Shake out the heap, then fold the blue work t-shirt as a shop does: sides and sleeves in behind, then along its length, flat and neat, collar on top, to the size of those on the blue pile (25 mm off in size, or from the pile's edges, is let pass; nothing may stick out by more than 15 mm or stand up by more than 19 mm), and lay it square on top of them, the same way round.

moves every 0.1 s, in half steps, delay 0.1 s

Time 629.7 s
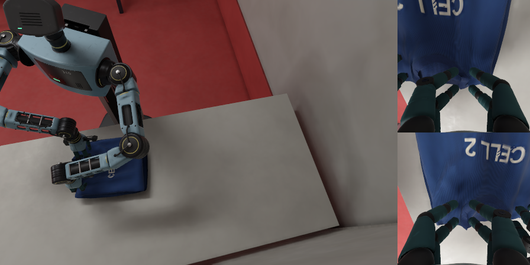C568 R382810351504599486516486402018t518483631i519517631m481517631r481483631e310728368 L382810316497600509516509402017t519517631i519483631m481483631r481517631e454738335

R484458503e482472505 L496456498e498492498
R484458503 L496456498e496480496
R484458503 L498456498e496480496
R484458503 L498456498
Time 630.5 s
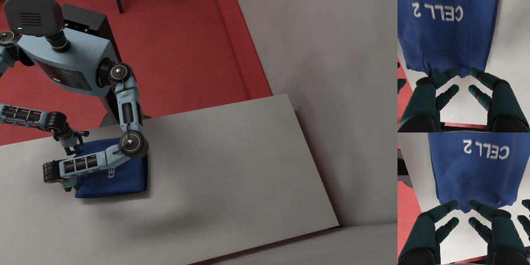C568 R377797351504599487516486402018t518483631i519517631m481517631r481483631e303720370 L382797314497600509516509402017t519517631i519483631m481483631r481517631e455732335

L498482500
hold
hold
hold
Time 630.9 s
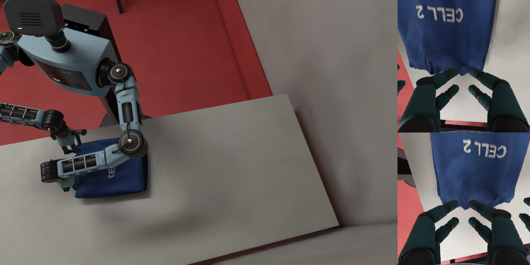C568 R376794351504599487516487402018t518483631i519517631m481517631r481483631e302718370 L382794314497600509516509402017t519517631i519483631m481483631r481517631e455731334

R508494506500500498500t500494500i500506500m500506500r500494500 L510494503500500498500t500506500i500494500m500494500r500506500
R513490509500500496500t500482500i500518500m500518500r500482500 L518490501500500496500t500518500i500482500m500482500r500518500
R519488513500500494500t500472500i500529500m500529500r500472500 L526486500502500494500t500528500i500471500m500471500r500528500
R523486514500500494500t500466500i500536500m500536500r500465500 L530486500t500534500i500464500m500464500r500535500
R523486516500500494500t500469500i500534500m500534500r500467500 L532484500502500494500t500530500i500467500m500466500r500533500
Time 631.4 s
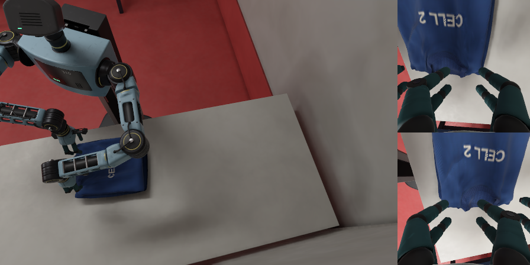C568 R378793353506599487516486402061t518460632i519537632m481537632r481463632e302718370 L384793314499600510516510402060t519539632i519463632m481463632r481537632e456730335

R523484516500498494500i500523499m500523499r500476499 L532484500502502494500i500477499m500476499r500523499
R523484516498498494500t500490499 L530484500t500510499r500513499
R523484516498498494500r500495499 L530484500502502494500i500495499
R521486515500500494500 L530484500504500494500
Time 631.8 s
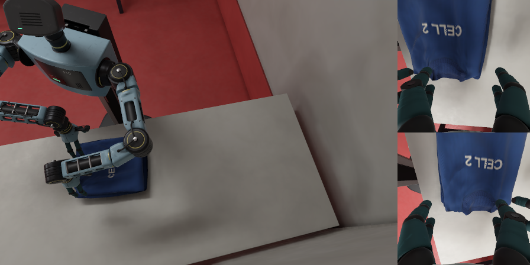C568 R382790355509599487516486402112t518435631i519565632m481565632r481434631e303718370 L389790313502599511516510402111t519565631i519435631m481434631r481565631e459729336

R521486515501500492500 L532484498504500494500t500501500
R523484516501500492500 L530484498
R523484516501498492500 L530484500502500494500
R523484516500498494500 L530484500502500494500
